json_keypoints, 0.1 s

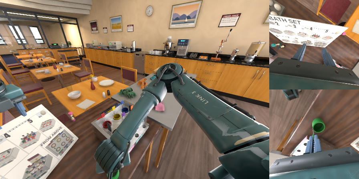R 310 -15 110, 27 -3 -96, 10 99 -1, 3. L 485 321 326, 16 21 -96, 79 -61 0, 55. Base. Camera 115 -30 583, 82 -29 -49, -33 -94 0
{"right": {"points": [278.2, -11.0, 225.6, 309.3, -26.5, 110.1, 311.6, -3.3, 110.0]}, "left": {"points": [465.3, 295.8, 442.0, 514.3, 297.9, 326.2, 455.2, 343.9, 326.3]}, "base": [0.0, 0.0, 0.000]}

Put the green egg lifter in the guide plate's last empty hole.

{"right": {"points": [278.2, -10.9, 225.5, 309.5, -25.0, 110.1, 311.5, -4.8, 109.9]}, "left": {"points": [448.7, 360.7, 440.7, 494.2, 361.5, 323.5, 432.4, 403.9, 323.7]}}
